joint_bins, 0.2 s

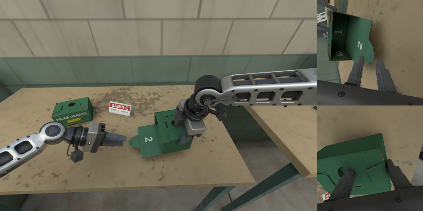R joints 97 31 -106 111 -94 63 155, 410 -41 116, 12 21 -97, -95 -27 -17, 61. L joints 1 60 -20 112 107 -48 25, 386 178 70, 27 -82 -50, -15 47 -87, 25. Torso joints 407. Base. Camera 124 8 488, 75 7 -65, 9 -100 0

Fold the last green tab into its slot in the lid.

129 127 128 128 128 129 130 119 128 116 125 119 132 128 115 57 128 128 128 128
